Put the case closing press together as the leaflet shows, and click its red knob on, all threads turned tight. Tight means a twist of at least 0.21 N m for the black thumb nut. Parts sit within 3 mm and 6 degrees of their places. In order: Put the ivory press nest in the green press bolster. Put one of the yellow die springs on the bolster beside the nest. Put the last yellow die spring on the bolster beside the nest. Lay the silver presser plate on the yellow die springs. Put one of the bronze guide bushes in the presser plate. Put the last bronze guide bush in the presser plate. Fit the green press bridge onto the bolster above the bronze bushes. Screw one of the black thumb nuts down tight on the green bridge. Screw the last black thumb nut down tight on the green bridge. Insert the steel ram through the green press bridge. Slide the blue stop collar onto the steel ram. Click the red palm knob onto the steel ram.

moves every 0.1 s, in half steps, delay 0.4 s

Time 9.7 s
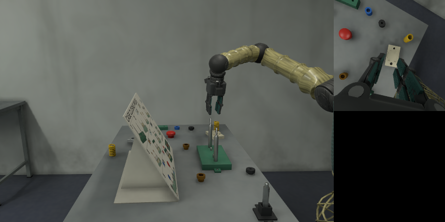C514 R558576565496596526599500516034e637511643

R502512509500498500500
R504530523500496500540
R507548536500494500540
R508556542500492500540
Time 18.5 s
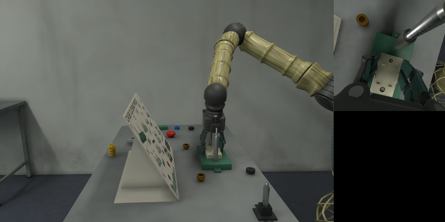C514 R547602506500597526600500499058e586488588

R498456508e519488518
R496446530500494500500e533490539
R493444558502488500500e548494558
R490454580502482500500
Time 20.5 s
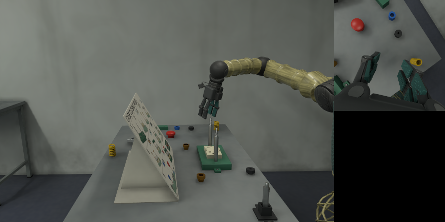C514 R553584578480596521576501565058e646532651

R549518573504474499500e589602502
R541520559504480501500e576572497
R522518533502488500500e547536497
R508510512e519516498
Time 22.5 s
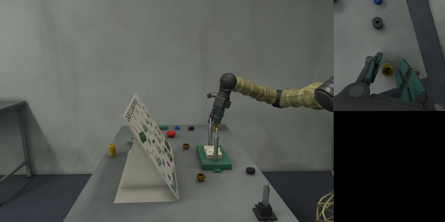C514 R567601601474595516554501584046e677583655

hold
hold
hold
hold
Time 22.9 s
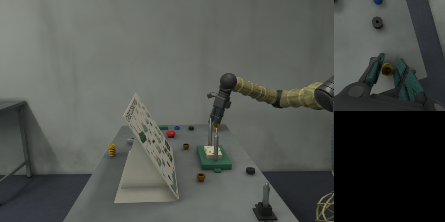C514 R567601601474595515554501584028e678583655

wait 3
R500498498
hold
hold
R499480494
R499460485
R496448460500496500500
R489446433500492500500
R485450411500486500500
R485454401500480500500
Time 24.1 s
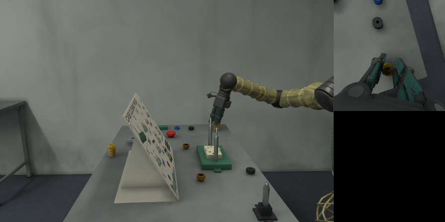C514 R567598601474595515554501584028e676581656

R486458397500478500500
R484460395498476500500
R485462393498474500500
R485464393498474502500
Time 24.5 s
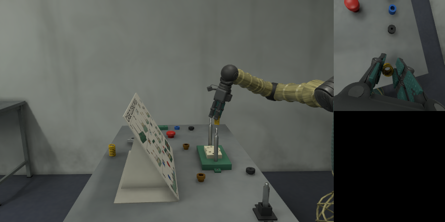C514 R565588588473595514549501587028e666569657

R485466393498474502500
R485466393498474500500
R483466393498476500500
R483468391498476502500
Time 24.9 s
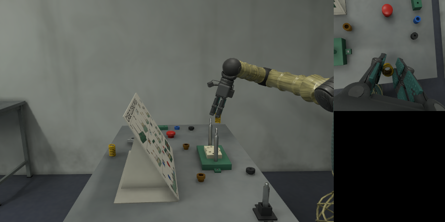C514 R562580566471595510533500594028e650545654

R483470391498474502500e431418439
R485470391498474500500e431426435
R483470391498474500500e434428430
R483468391498474502500e437434426
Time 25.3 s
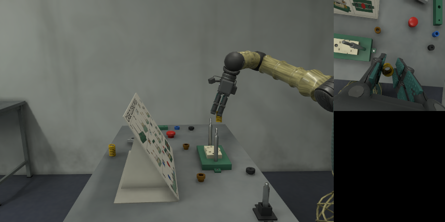C514 R558572540470595504513500599028e631515642

R483470391498474502500e440442425
R485472391498474502500e442448423
R484474395498476500500e446456424
R485474401498478500500e451462427
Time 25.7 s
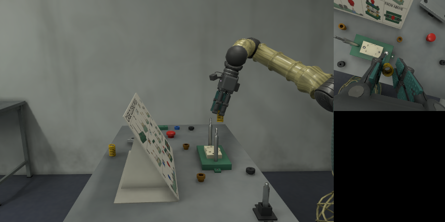C514 R555566517470595498494500600028e616499626

R489480422498482502500e462474444
R492486447500486502500e474486464
R495492475e487496483
Re496500497
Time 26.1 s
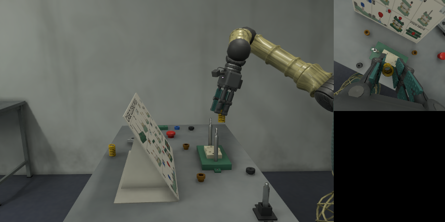C514 R551560494471595493476500597028e604488609

hold
hold
hold
hold
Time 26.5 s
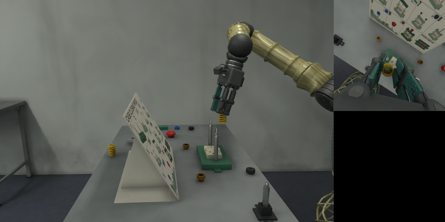C514 R550558484471595490468500595028e600486604

R483502493
R466506487
R470520488
R485530493
R498542500
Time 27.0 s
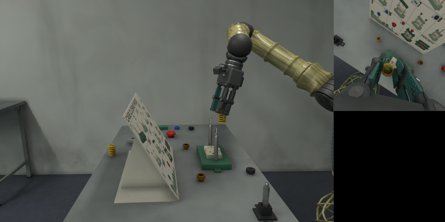C514 R549558484471595490468500595028e600486603

R500550500
R500552500
R500550500
R502558498
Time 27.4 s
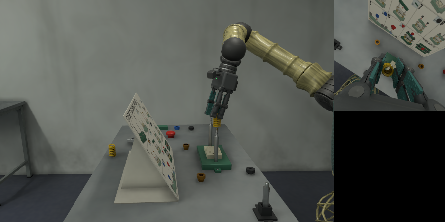C514 R544563482471595490468500595028e596488601

R502568498
R500574498e475530495
R500570500
R502556500
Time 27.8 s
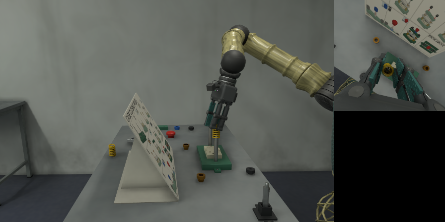C514 R544573482471595490468500595028e594490600

R502536500
R500522500
R500514500
hold
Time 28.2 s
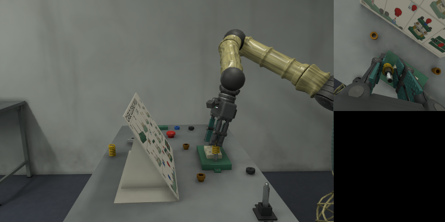C514 R544588482471595490468500595028e588496599

hold
hold
R500500500500500500518
hold
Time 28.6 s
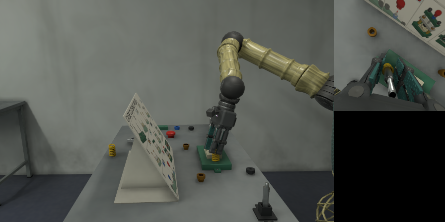C514 R544595482471595490468500595028e587498598

hold
R500500498
R500496498
R500474500
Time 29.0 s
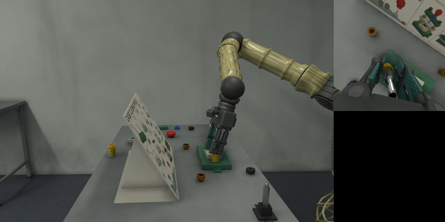C514 R544595482471595490468500595033e587498598

R500448500
R500420498
R500406498e529470510
R500404500e528474512
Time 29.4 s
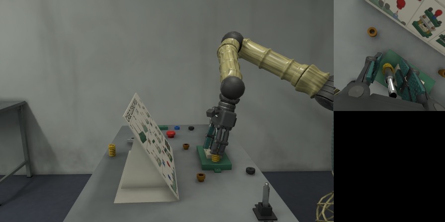C514 R544594482471595490468500595046e587498598

R498414508
R488430528500494500500
R478444551500488502500
R463458574497478505500
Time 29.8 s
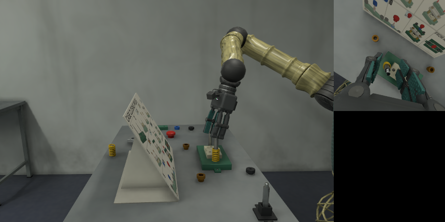C514 R544574482471595490468500595046e593491601

R455470585496470507512
R450482588496466507500
R444488587496464507500
R440496586496464507500
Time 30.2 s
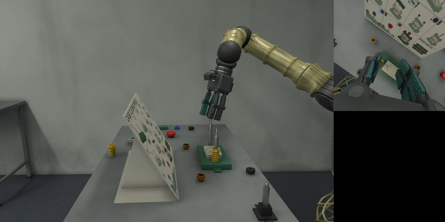C514 R541562490470595487462500593046e599491607

R437500583496464507500
R435504581495464507500
R431506578495464507500e512556531
R428510573493464507500
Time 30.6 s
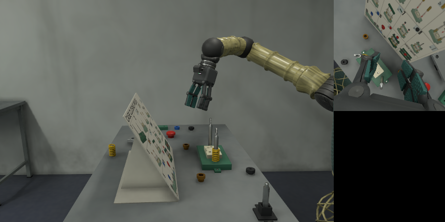C514 R527558512470592475436501577058e611507627

R425514571493464507500
R422516566493464507500
R421518560493464505500
R418522553493464505500
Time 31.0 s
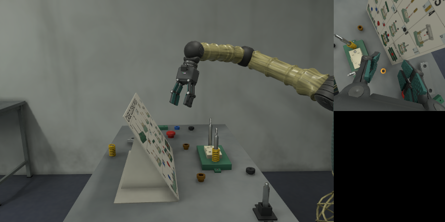C514 R512559529475589462418501557058e613518633

R413526548493466505500
R410530543493472505500
R405532534495478503500
R404534520500488502500
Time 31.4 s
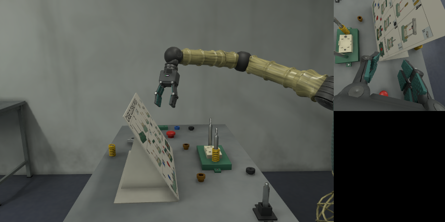C514 R497562541483586453407501536058e610523633

R401536505502496502500
R403538487
R408540471
R416540449
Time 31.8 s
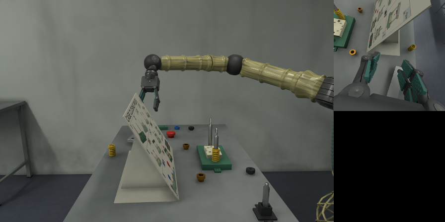C514 R474570551492583445401501516058e593528620

R426536430
R441532415
R454530405
R469528402
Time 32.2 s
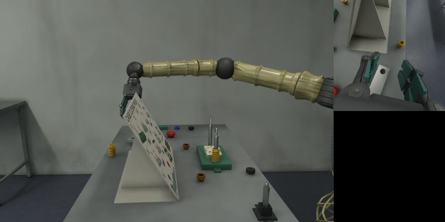C514 R454579546492583445401500515058e576532602

R482524405
R493518423
R498514449
R501506476
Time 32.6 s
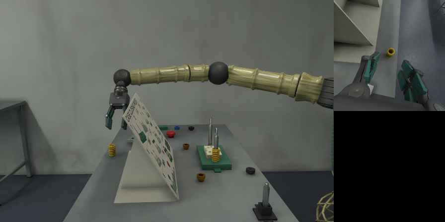C514 R444585530492584446401500515058e567535588

R502500492
hold
hold
R500512498
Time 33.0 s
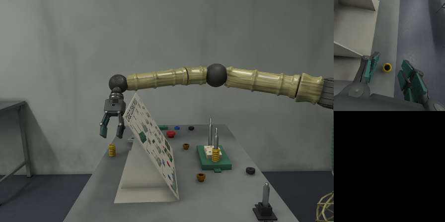C514 R442589516491584446401500516058e563537580

R498528498
R499538496
R499536496
R500526498
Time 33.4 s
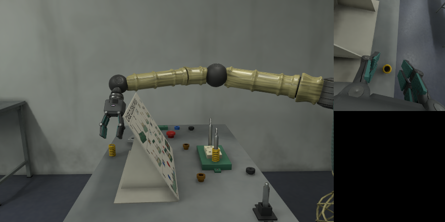C514 R442590515491584446401499516058e563537579

R500516500500500500488
R500508500
R500504498
hold
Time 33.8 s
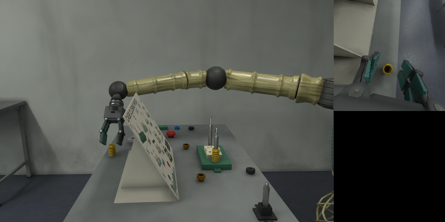C514 R442597515491584446401499516058e562540579

R502500498500500500465
hold
hold
R500498500
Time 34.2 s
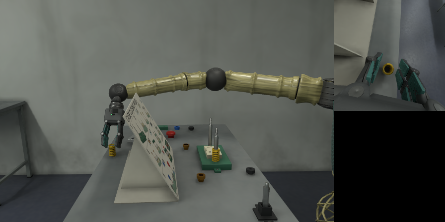C514 R441599515491584446401500516046e562542579

hold
hold
R502486502
R502474511
R507472536
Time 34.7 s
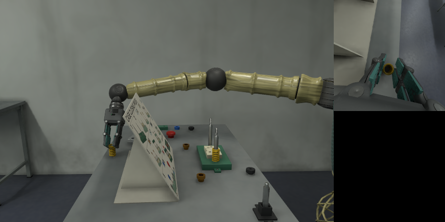C514 R441599515491584446401500516027e562542579

R514478562
R524478584
R535472591
R550462585
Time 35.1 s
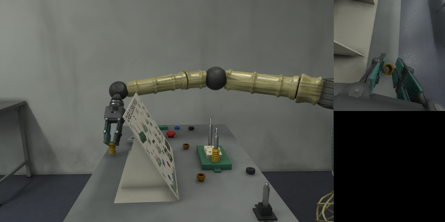C514 R442596517491584446401500516027e562541580

R563454574
R574450558
R584446541
R589444524
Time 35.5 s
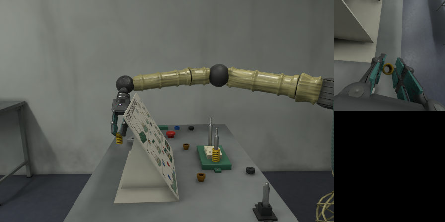C514 R448591535491584446401499516027e569538592

R592444510
R595448496500506498500
R596448487498512498500
R596450480498516498500
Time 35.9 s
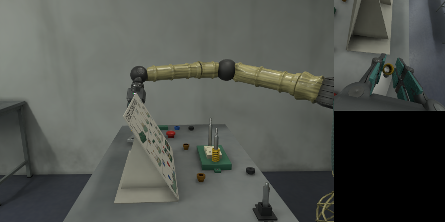C514 R464580546490584446401499516027e583533611

R595454474500520498500
R596460468500522498500
R598460467498522500500
R599464465498522498500
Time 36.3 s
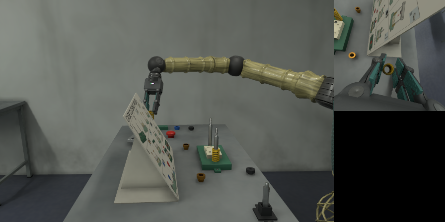C514 R488568545486584447403499524027e603528629

R597470464500522498500
R597474462500522498500
R600476461500522498500
R601482463500522498500
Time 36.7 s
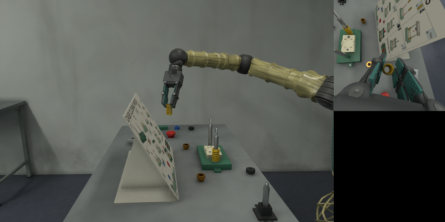C514 R506561540478583449408499539027e615527637

R601490465498522500500
R598498469498520500500
R591502471500516498500
R569508479500508498500
